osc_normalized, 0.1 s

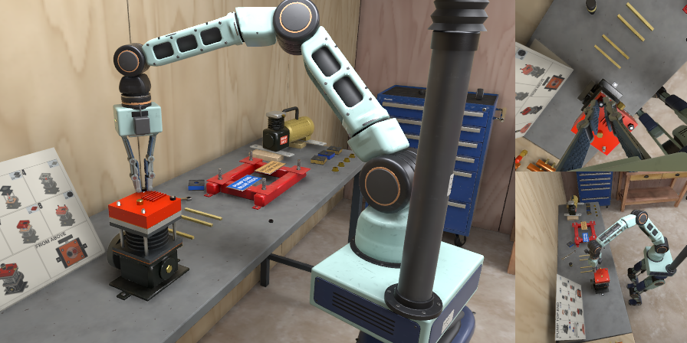R 552 209 222, 0 0 -100, -39 -92 0, 12. Base. Camera -294 757 605, 63 -70 -34, -74 -67 2

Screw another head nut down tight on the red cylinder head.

[0.000, 0.000, 0.000, 0.000, 0.000, -0.331, 1.00, 0.000, 0.000, 0.000]
